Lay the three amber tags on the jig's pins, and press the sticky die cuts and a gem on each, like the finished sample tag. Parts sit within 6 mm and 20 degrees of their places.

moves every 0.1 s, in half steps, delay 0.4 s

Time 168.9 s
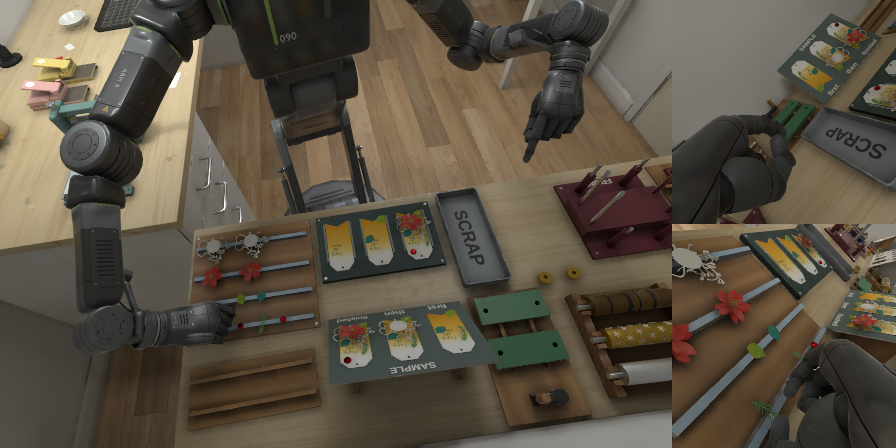C560 R423682294503600501594497534009t518530606i518564608m506544574r490540566l479539560e387612353 L591648376491596474529528592000t533422594i529390622m506460564r490462559l478462555e577652466

R500502500
hold
hold
Rt500503500i500497500
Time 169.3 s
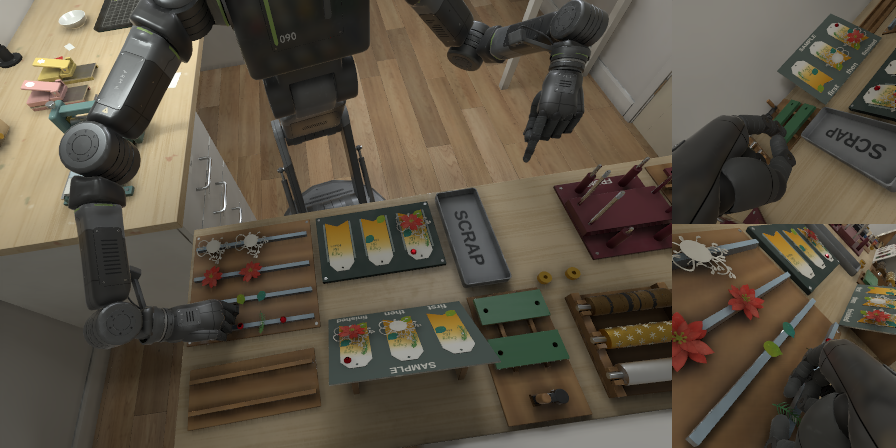C560 R422687296503600501595497532009t518530606i518564608m506544574r490540566l479539560e385614354 L591648376491596474529528592000t533422594i529390622m506460564r490462559l478462555e577652466

Rt500505500i501495500
hold
Ri501496500
Rt500501500i500497500
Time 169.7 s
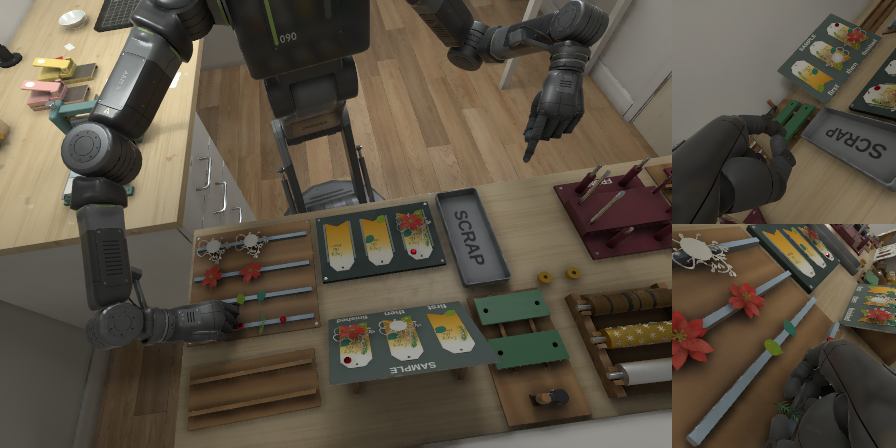C560 R422687296503600501595497532009t518530606i518564608m506544574r490540566l479539560e386614354 L591648376491596474529528592000t533422594i529390622m506460564r490462559l478462555e577652466

Rt500499499i500498499m500500499r500500499l500500499
Rm500500497r500500497l500500498
Rt500502499i500497499l501500497
Rm500500497r500500497
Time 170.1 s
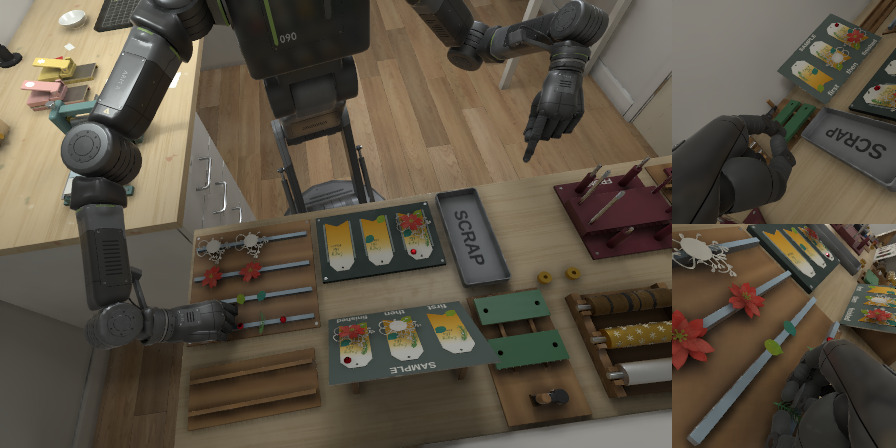C560 R422687296503600501595497532002t518534607i519559608m506544574r490540566l479539560e386614354 L591648376491596474529528592000t533422594i529390622m506460564r490462559l478462555e577652466

Rt500502500m500500497l501501498
Rr500501498
Rm500500498
R500498500t500501499l500500499
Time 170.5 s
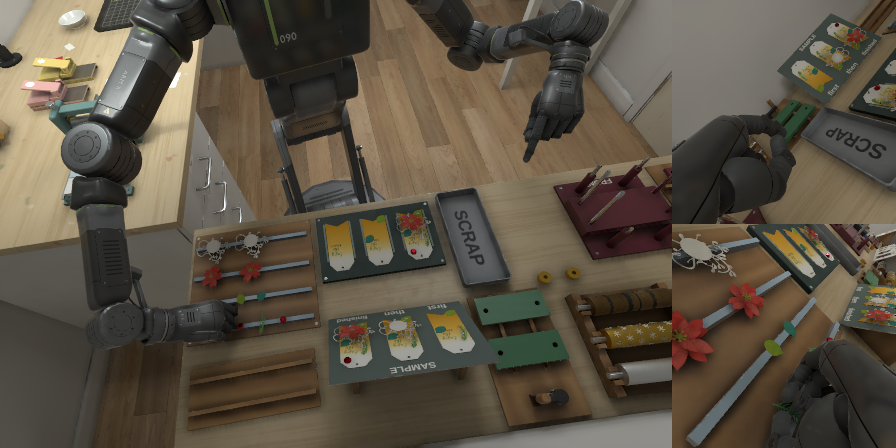C560 R422687296503600501595497532002t518534606i518558607m506544572r490540563l479539557e386614354 L591648376491596474529528592000t533422594i529390622m506460564r490462559l478462555e577652466

hold
R500496500
R501492502t500502500i500498499
R505478504
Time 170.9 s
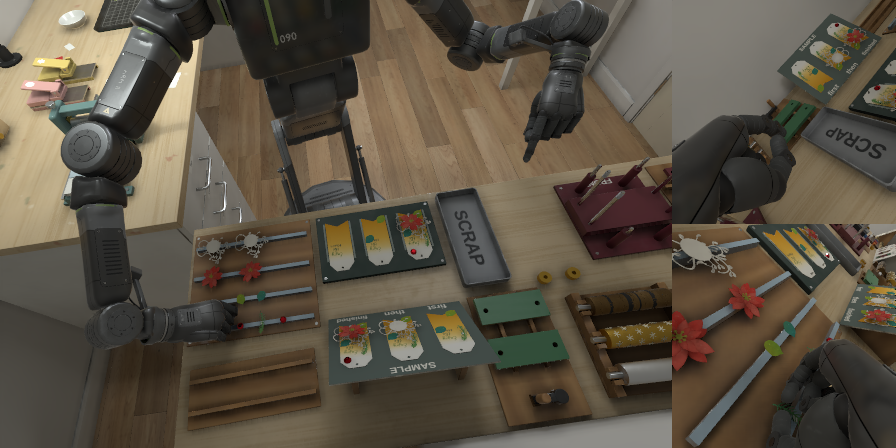C560 R422687296503600501595497532002t518534606i518558608m507544569r490541561l479540556e386614354 L591648376491596474529528592000t533422594i529390622m506460564r490462559l478462555e577652466

R515462510
R541456521500502500500i500498500
R566458535500504500500
R586470547500504500500e477484508
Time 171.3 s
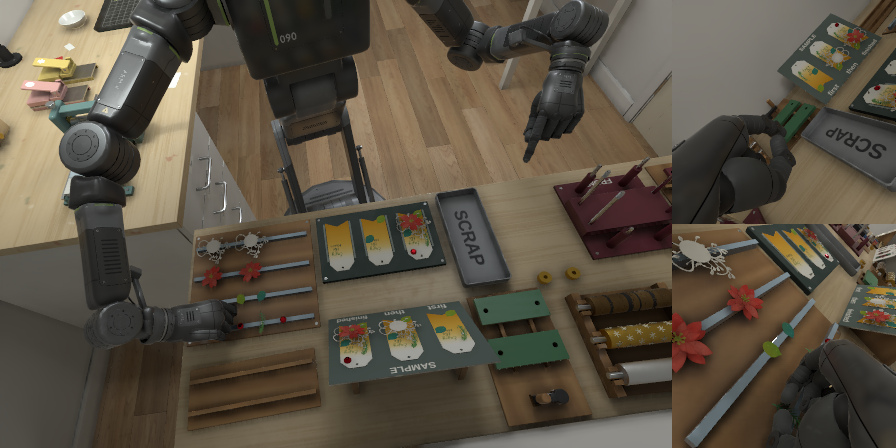C560 R423686296503600501595497532000t518535606i519556607m507544568r490541561l479540555e385614354 L591648376491596474529528592000t533422594i529390622m506460564r490462559l478462555e577652466

R596484553500504500500t500502499i500498499e490488503
R599494553500504500500e502498499
R600496551500506500500e511500494
R601500552500506500500m500500501e519502490
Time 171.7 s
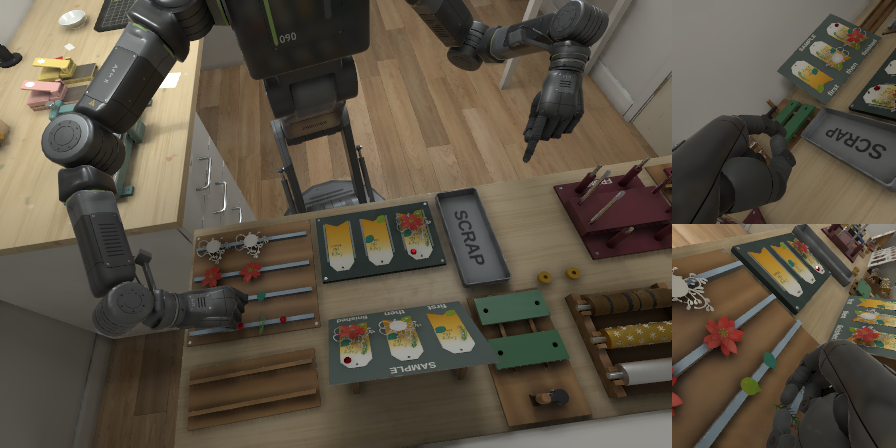C560 R433678301502600501595498530000t518535606i519556608m507544568r490541561l479540555e380610356 L591648376491596474529528592000t533422594i529390622m506460564r490462559l478462555e577652466

R601498552500506500500t500501500l500500501e526500486
R599498553500506500500r500500501e535500481
R598498552500506500500m500500501
R601498552498506501500i500499500m500500502r500500501l501500501
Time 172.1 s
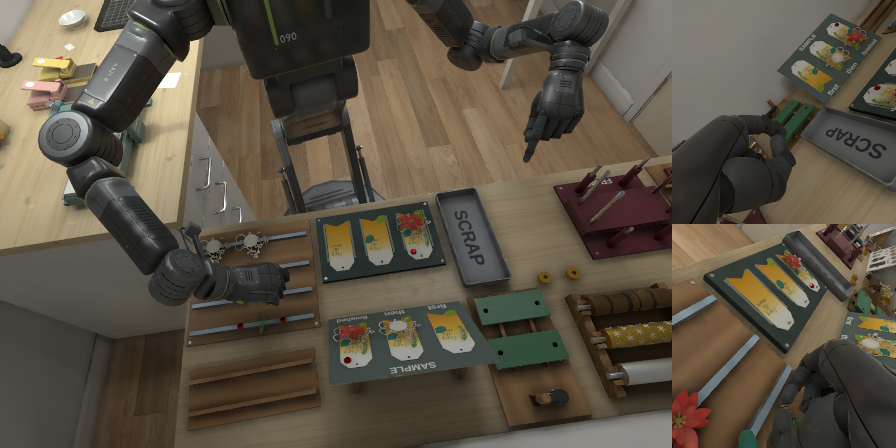C560 R454677312502600501596498527000t518536606i519556608m507544568r490541561l479540555e379609356 L591648376491596474529527592000t533422594i529390622m506460564r490462559l478462555e577652466

R599498553498506501500r500500501
R599498553500506500500m500500502r500500501l500499501e563498478
R598498552500506500500r500499501l500499501e570496478
R595498551t499500500r500499501e574496481
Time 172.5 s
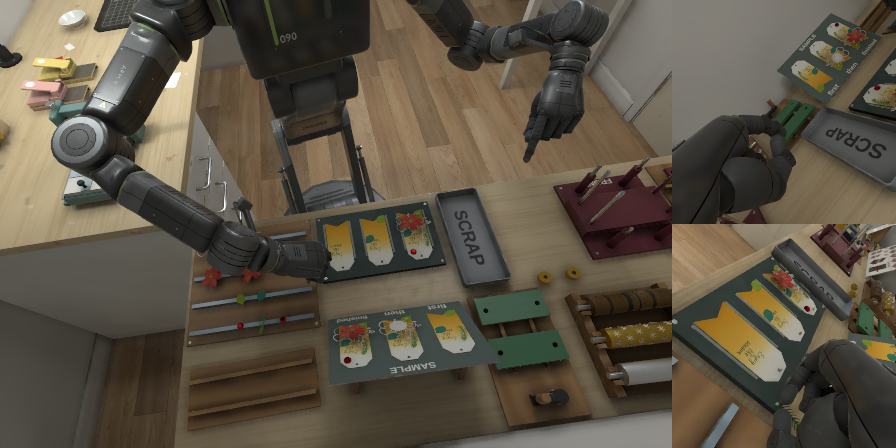C560 R475677323501600501597499523000t518535606i519556608m507543569r490541562l478540556e387609352 L591648376491596474529528592000t533422594i529390622m506460564r490462559l478462555e577652466

R593502550500504500500m500500501r500500501l500500501e574498485
R582508542500504500500
R565516536500504500500
R540526524
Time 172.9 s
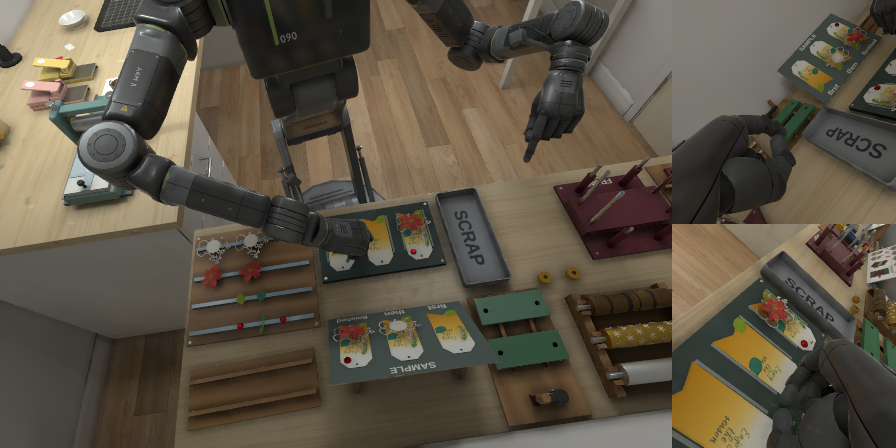C560 R497677334500600500598500519000t518536606i519556608m507543571r490540563l479539557e400608348 L592648376491596474529528592000t533422594i529390622m506460564r490462559l478462555e577652466

R520528512r500500501
R506518503
R498506501
hold
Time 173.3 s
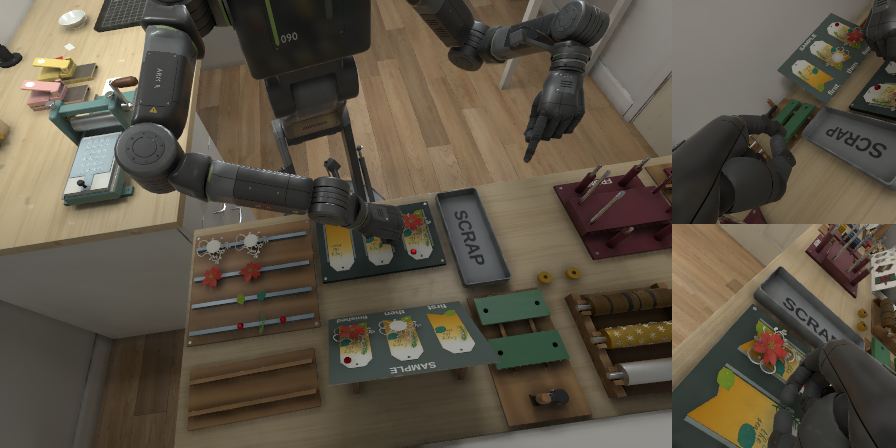C560 R513680343499600500599501517000t517535606i519556608m507543572r490541564l478539558e415609346 L592648376491596474529528592000t533422594i529390622m506460564r490462559l478462555e577652466

hold
R498506501499514498500
R497514499499524498500
R496514500499520498500
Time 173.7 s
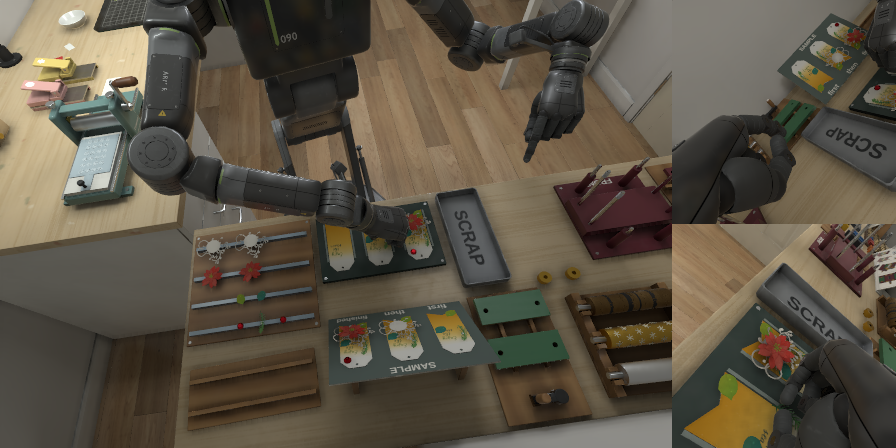C560 R515683344499600500599501516000t517535606i519556608m507543572r490541565l478539558e418612346 L591648376491596474529528592000t533422594i529390622m506460564r490462559l478462555e577652466

R496512502
R498508501
R500504500t501500500m500500501l501500501
R497502499t501498500i500503500
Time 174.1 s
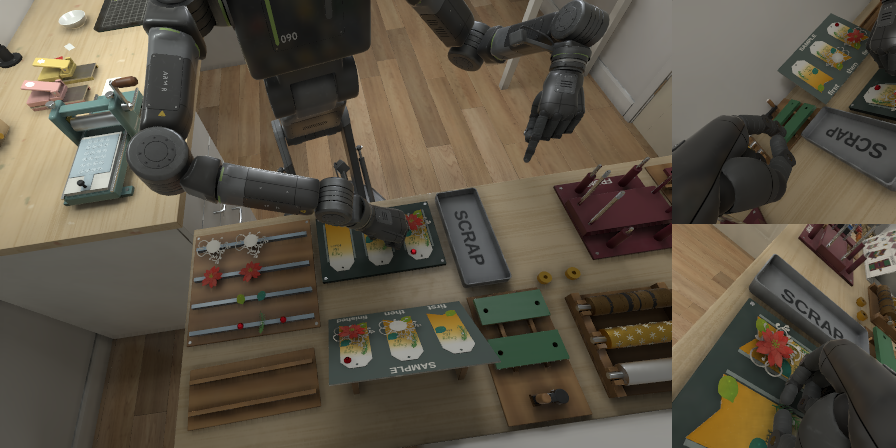C560 R515685343500600500600500506000t517535606i519556608m507543572r490541565l478539558e417612346 L592648376491596474529528592000t533422594i529390622m506460564r490462559l478462555e577652466

Rt500494501i499508500m499500502r500500501
Rt500491501i499511500l500500501
R498498501i499509500
Rt500496500
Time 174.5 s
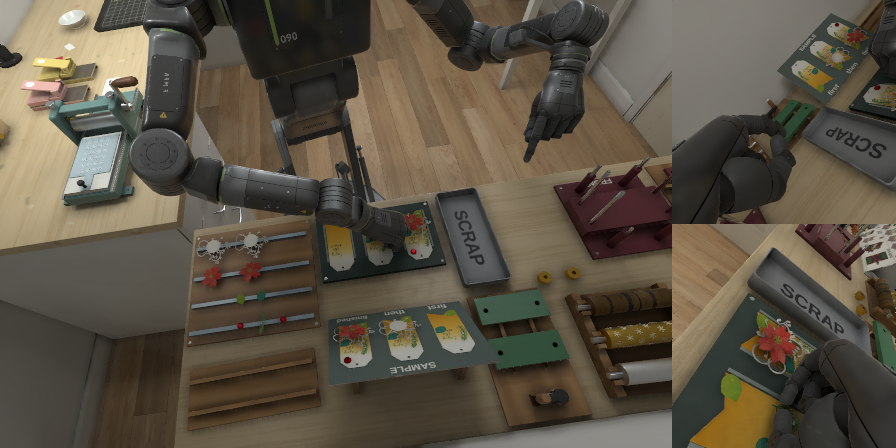C560 R515687343500600500600500504000t517535606i519556608m507543572r490541565l479539558e417613347 L592648376491596474529528592000t533422594i529390622m506460564r490462559l478462555e577652466

Rt500499499
hold
hold
hold
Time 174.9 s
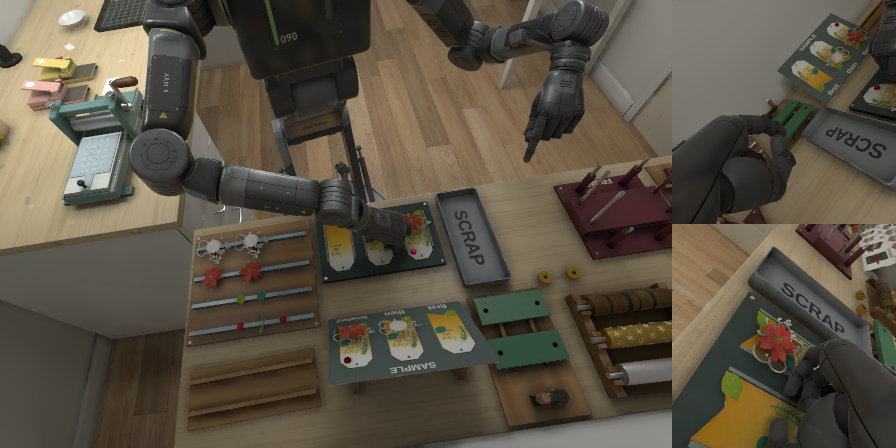C560 R514687343500600500600500504013t518527607i518567608m506543574r490541566l479539559e417614347 L592648376491596474529528592000t533422594i529390622m506460564r490462559l478462555e577652466

R495494498501500502500
R490492494500500504500
R482492487500500509500e502482495
R475496484501500511500e502482495
R476496481500500509500
R478498485499500507500
R486500491
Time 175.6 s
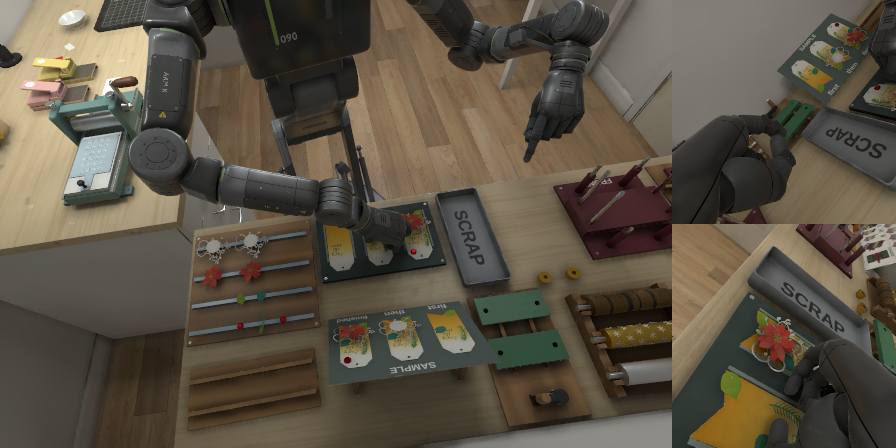C560 R514687343499600500600501504014t518526606i518567608m506543574r490541566l479539560e417613346 L592648376491596474529528592000t533422594i529390622m506460564r490462559l478462555e577652466

R495504498499500503500
R498508501
R498506501
R496508502
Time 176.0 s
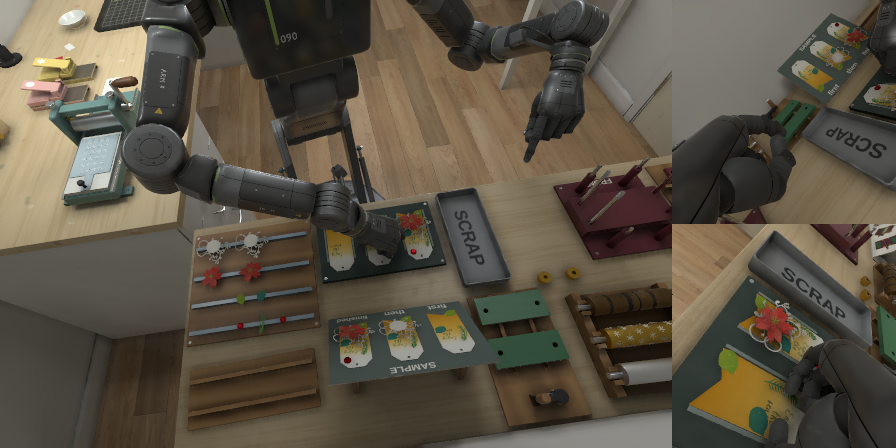C560 R509686339492600500600508504014t518526606i518567608m506543574r490541566l479539560e416610346 L592648376491596474529528592000t533422594i529390622m506460564r490462559l478462555e577652466

R496512502
Ri499502501
Ri499503502
Ri499503503
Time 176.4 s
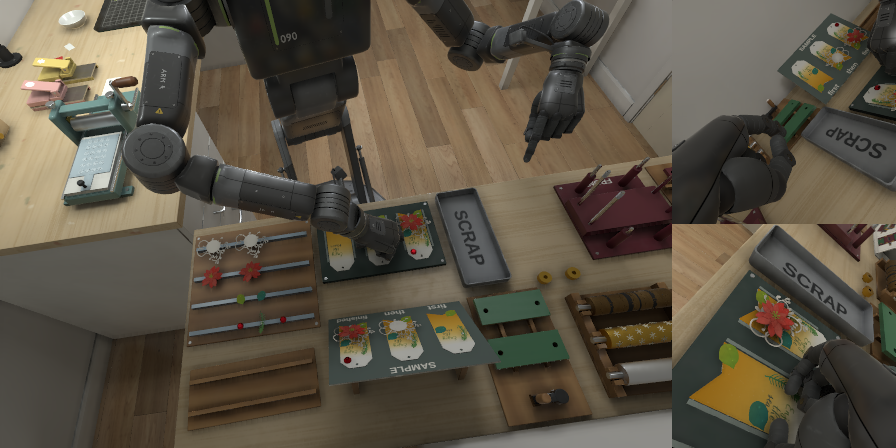C560 R509687339491600500600509504013t518526606i518566607m506543574r490541566l479539560e417610346 L592648376491596474529528592000t533422594i529390622m506460564r490462559l478462555e577652466

Ri499504503
Ri499504504
R494504501
R494496501t499497500i498508504
R488478502501508502500t499491501i497515503
R476460502500518500500t498490501i497517501
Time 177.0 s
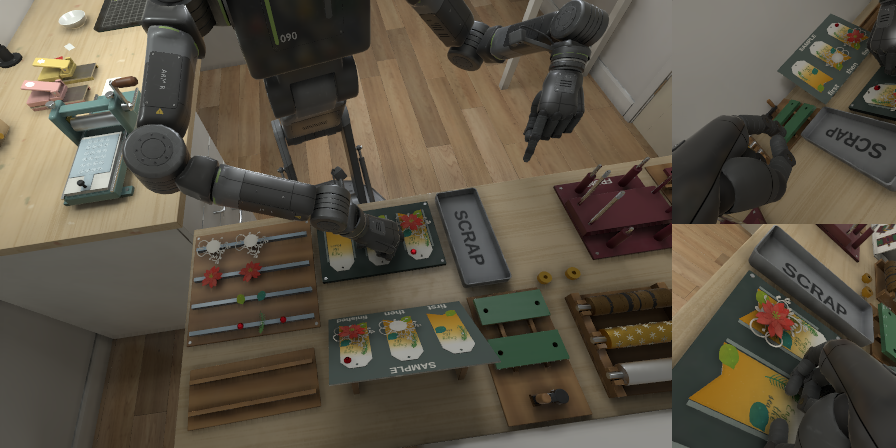C560 R509688339492600500600508504013t518526606i518566606m506543574r490541566l479539560e417611346 L591648377491596474529528592000t533422594i529390622m506460564r490462559l478462555e577652466

R447452503499536498500i499508499
R420458507499550498500i500499498
R405470510500560496500t500499500i501495499
R404482511500566496500
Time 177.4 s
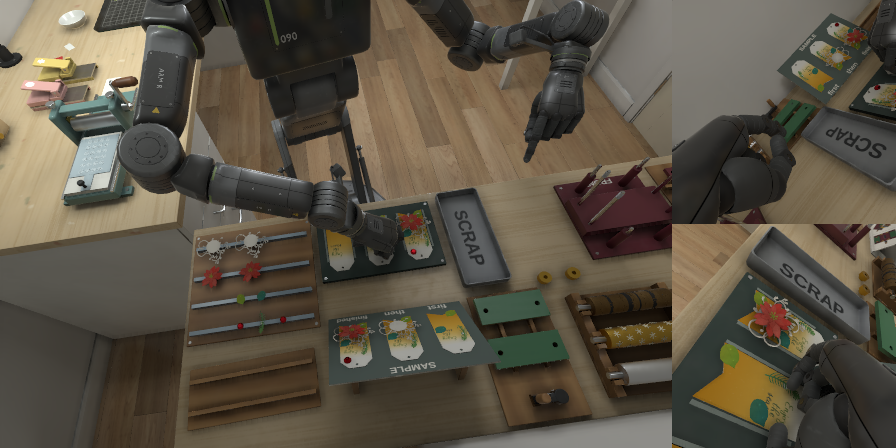C560 R507685339491600500600509500025t517521607i516577610m506543574r490541566l479539560e415610346 L592648376491596474529528592000t533422594i529390622m506460564r490462559l478462555e577652466

R405492510498568496500
R411496507498568496500e427520537
R415500507498568496500
R415500507499568498500
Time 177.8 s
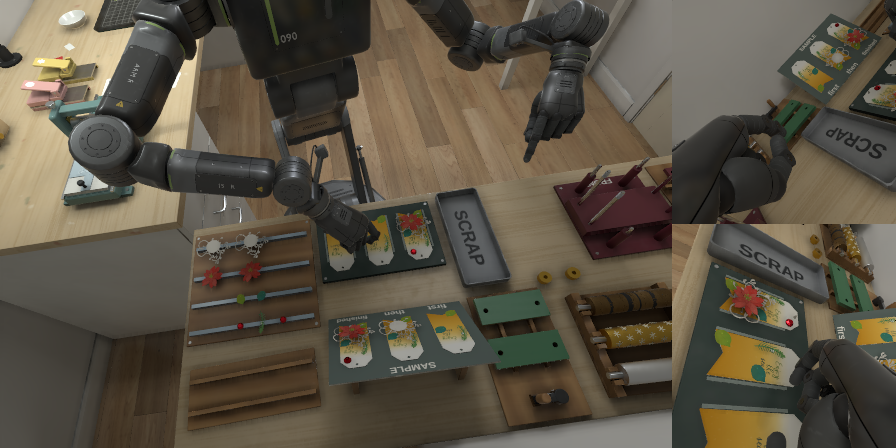C560 R491677340494600502593506464030t516516607i516579608m506543574r490541566l479539560e398605347 L591648376491596474529528592000t533422594i529390622m506460564r490462559l478462555e577652466

R413500508497568499500
R413500508497566499500
R412500509497566499500e463506529
R411500507497566499500
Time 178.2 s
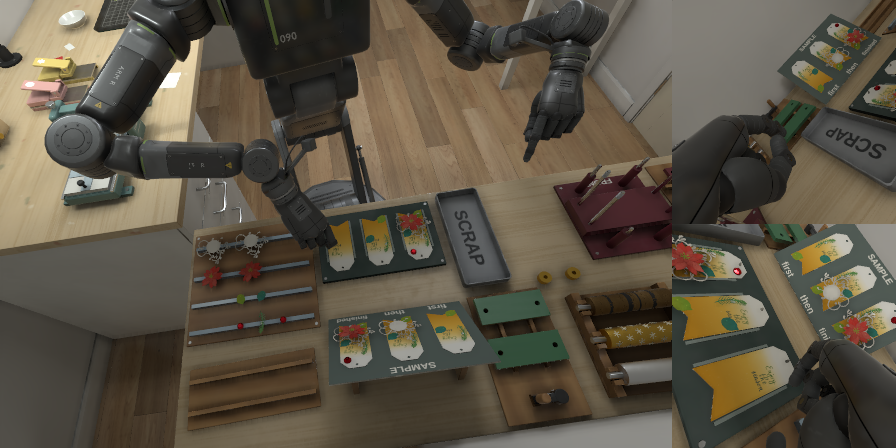C560 R472677342498600502564503423030t516516607i516578608m506543574r490541566l479539560e381610355 L591648376491596474529528592000t533422594i529390622m506460564r490462559l478462555e577652466

R409502508496566502500
R407502509496564502500
R413504508498554501500
R428506505499542503500
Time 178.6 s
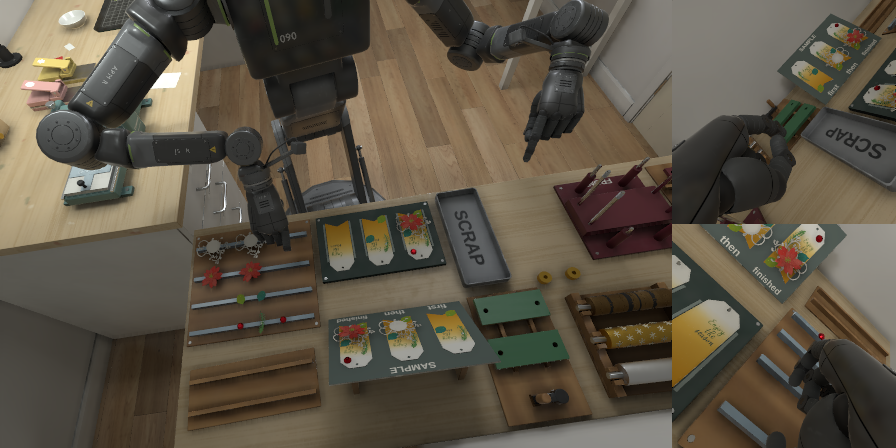C560 R454676344501600500521500402030t516516607i516578608m506543574r490541566l479539560e371613363 L591648377491596474529528592000t533422594i529390622m506460564r490462559l478462555e577652466

R450514504499528503500
R470520503501516502500e492498507
R485514501
R496504500500502500500
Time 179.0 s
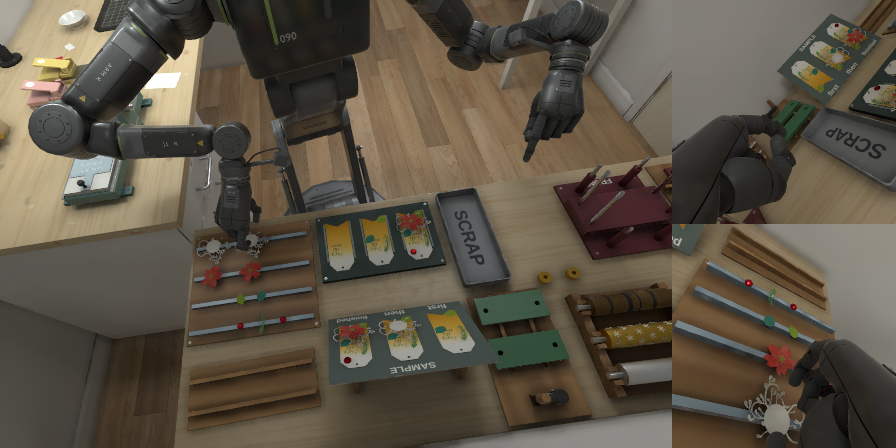C560 R435677345500600498478498402030t516516607i516578608m506543574r490541566l479539560e364614370 L591648377491596474529528592000t533422594i529390622m506460564r490462559l478462555e577652466

hold
hold
hold
hold
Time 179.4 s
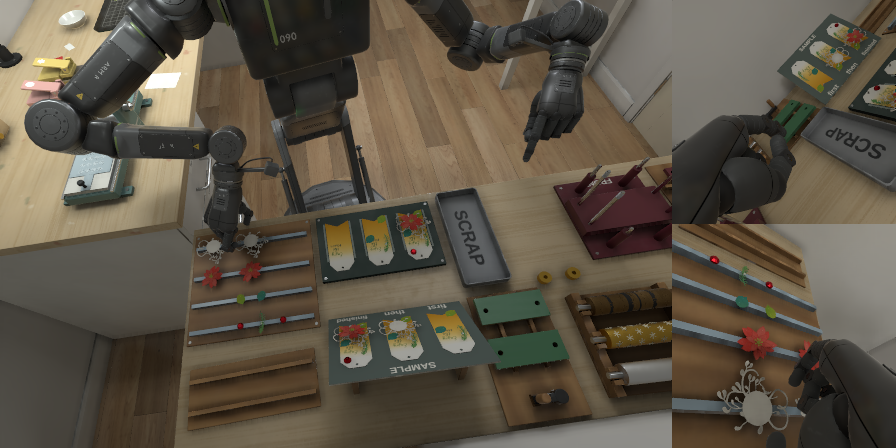C560 R429680346499600498468497405030t516516607i516578608m506543574r490541566l479539560e361613372 L591648377491596474529528592000t533422594i529390622m506460564r490462559l478462555e577652466

R501500497
R504500498
hold
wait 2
R508516493
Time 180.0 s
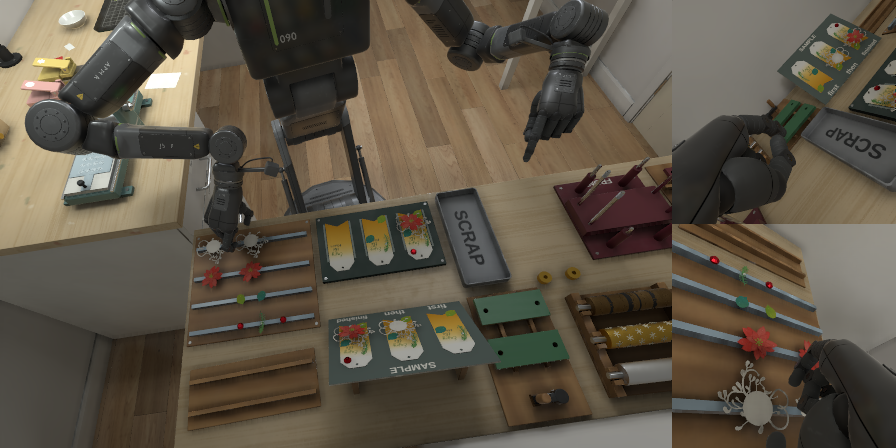C560 R430680346499600497468497405030t516516607i516578608m506543574r490541566l479539560e361613372 L591648377491596474529528592000t533422594i529390622m506460564r490462559l478462555e577652466

R514532488501502502500
R511530492
R505518497
R500512500
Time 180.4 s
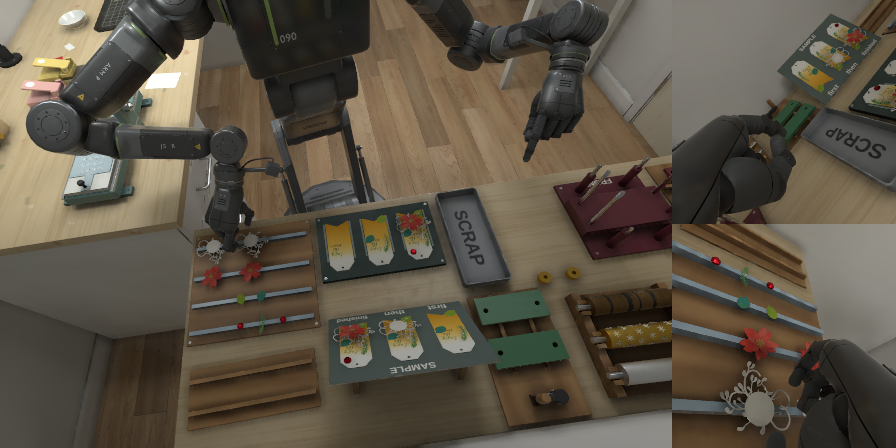C560 R430680346499600497468497405030t516516607i516578608m506543574r490541566l479539560e362613372 L591648377491596474529528592000t533422594i529390622m506460564r490462559l478462555e577652466

R500508500
hold
R499500498
Rt500502499i500498499
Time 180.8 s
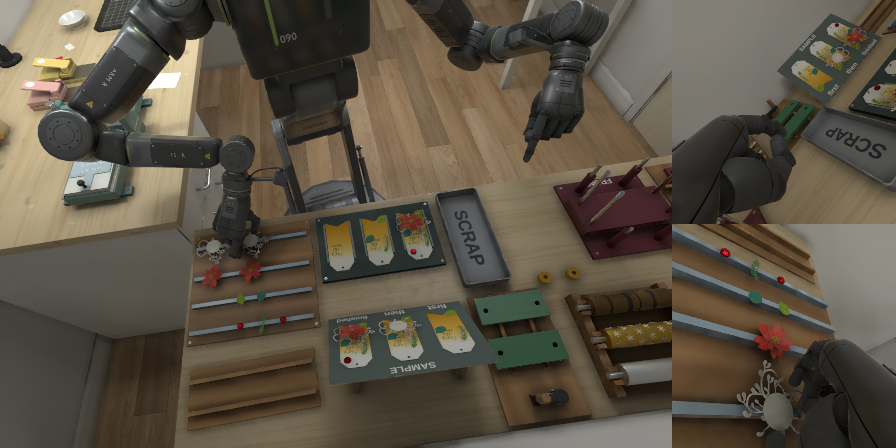C560 R432686344499600498467497405030t516516607i516578608m506543574r490541566l479539560e365617370 L591648376491596474529528592000t533422594i529390622m506460564r490462559l478462555e577652466

Rt501504499i501496499
Rt501505500i501495500
Rt501505500i501495500
Ri500495500
Rt499498500i500495500
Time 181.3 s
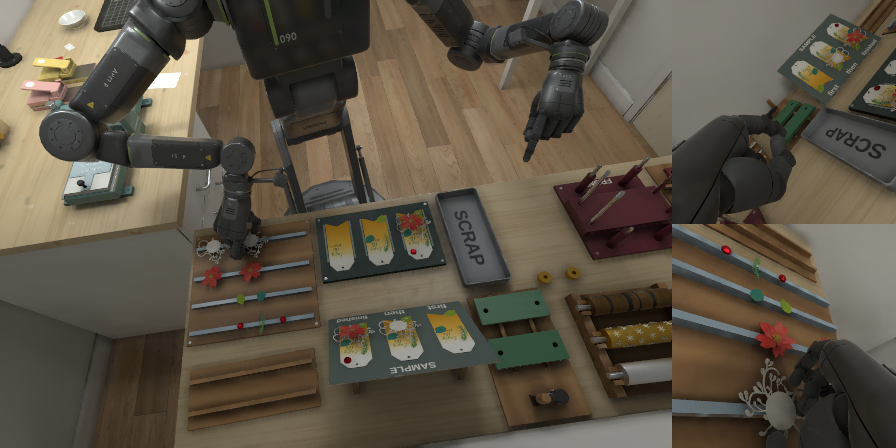C560 R432687344499600498467497406029t516516607i516577608m506543574r490541566l479539560e365618370 L591648377491596474529528592000t533422594i529390622m506460564r490462559l478462555e577652466

Ri499500500
Rt500501499i500498499m500500499r500500499l500500499
Rm501500497r500500497l500500497
hold
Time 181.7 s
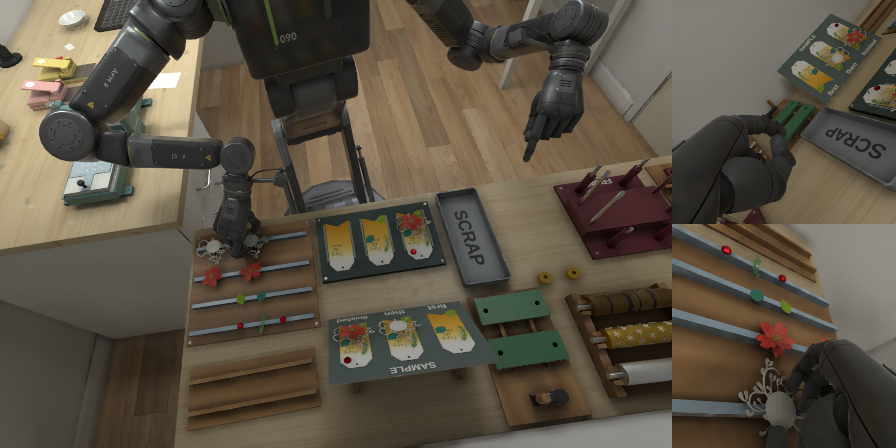C560 R432687344499600498467497405021t517521607i517571607m506543574r490541566l479539560e365618370 L591648377491596474529528592000t533422594i529390622m506460564r490462559l478462555e577652466

Rt500502500i500497500m500500497r500500497l501500497
Rt500502500m500500497r500500497l501501498
Rm500500497
Rm500500497r500501498l500501499
R499500498m500501498l500501499
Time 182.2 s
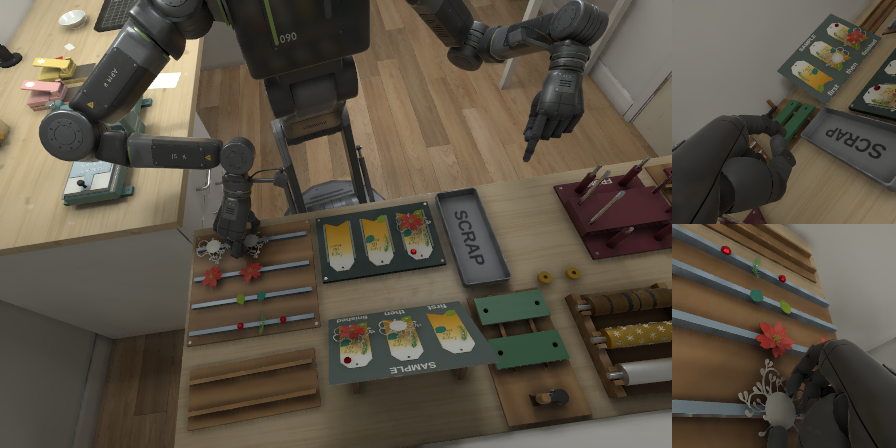C560 R432686344499600498467497405021t516521606i517570607m506543572r490541563l478539557e365618370 L591648377491596474529528592000t533422594i529390622m506460564r490462559l478462555e577652466

R499498498r499501498
hold
R500494500
R505480502
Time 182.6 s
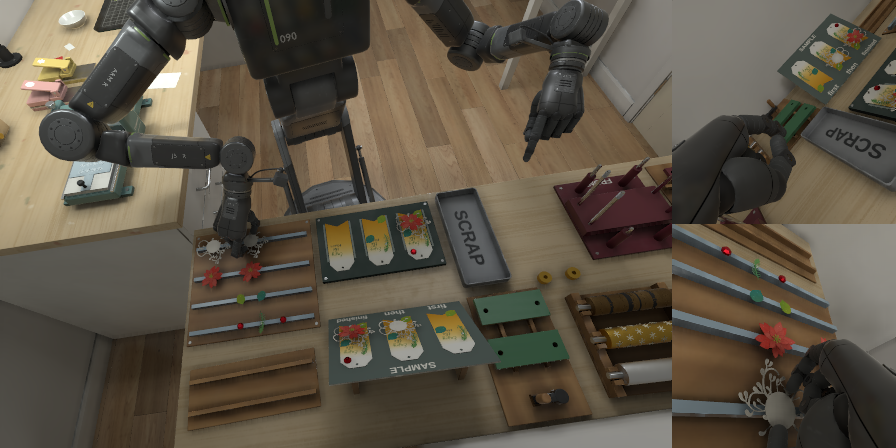C560 R432686344499600498467497405020t516522606i517570608m506543568r490541561l479540555e365617370 L591648377491596474529528592000t533422594i529390622m506460564r490462559l478462555e577652466

R514466501
R542460502
R568464504e560516456
R591474505e587526446
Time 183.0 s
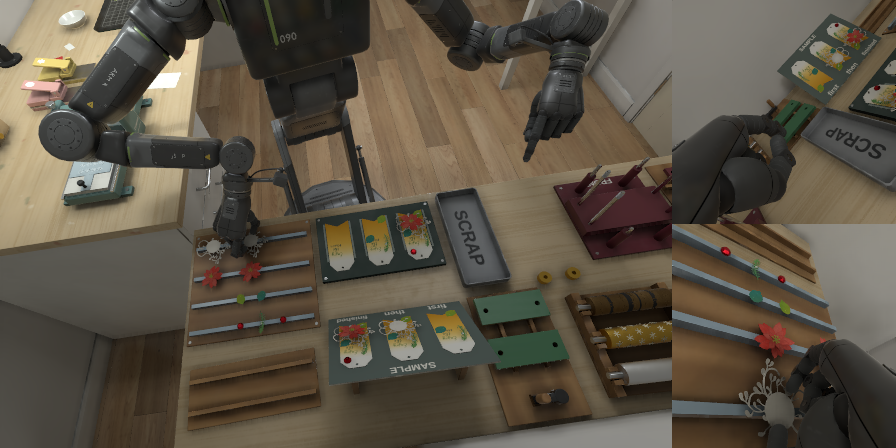C560 R432686344499600498467497406020t516522607i517569608m506544567r490542559l479541554e365617370 L591648377491596474529528592000t533422594i529390622m506460564r490462559l478462555e577652466

R603486506502500499500e602534449
R608494507e611538458
R607498508e612534467
R605500509e612528476
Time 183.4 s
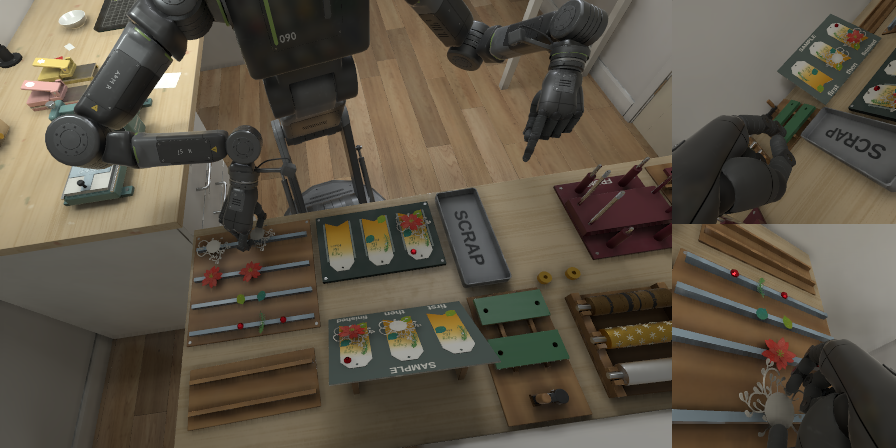C560 R440679345499600498467498405020t516522607i517569608m506544567r490542559l479541554e371619365 L591648377492596474529528592000t533422594i529390622m506460564r490462559l478462555e577652466

R605500509502500499500e611524483
R605498509e611506483
R605498509e613478478
R601498507e613456478
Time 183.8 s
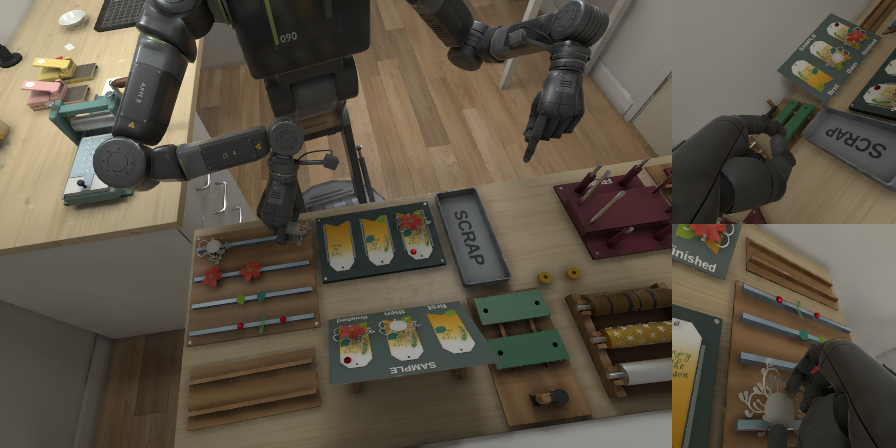C560 R462677347499600499467498406020t516522607i517569608m506544567r490542559l479541554e394626356 L592648376491596474529528592000t533422594i529390622m506460564r490462559l478462555e577652466

R596502505502498499500e603462490
R582510506e586484504
R566518505e567504514
R541526505i501497498m500500499l500500499e543512516
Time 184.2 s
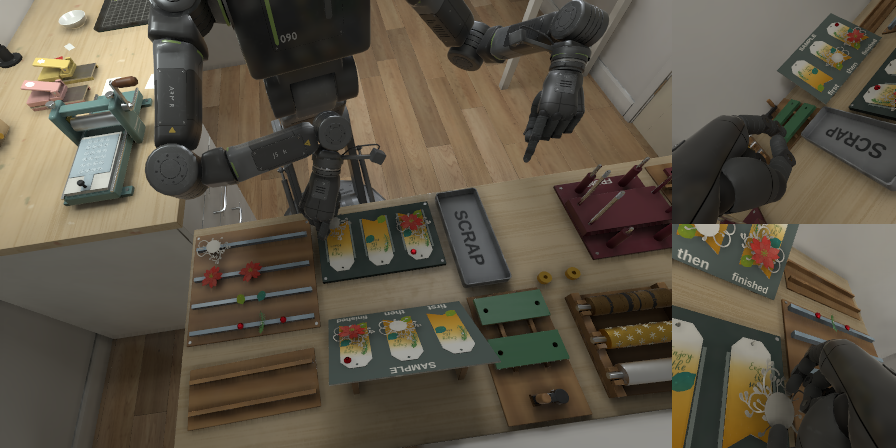C560 R485677349499600499467499406020t516522607i517569608m506544567r490542559l479541554e418627352 L592648376491596474529528592000t533422594i529390622m506460564r490462559l478462555e577652466

R520526503
R507516501
R501506502
R498500501
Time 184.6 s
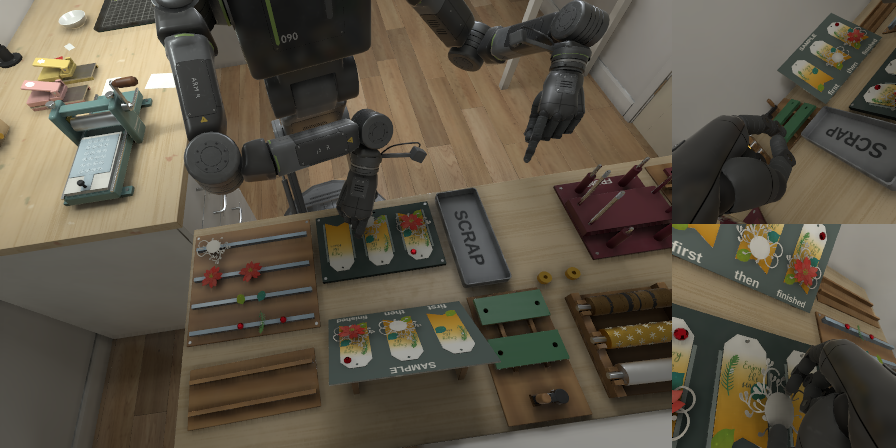C560 R504679350499600500468500405020t516522607i517569608m506544567r490542559l479541554e437622352 L592648376491596474529528592000t533422594i529390622m506460564r490462559l478462555e577652466

hold
hold
hold
R496498500
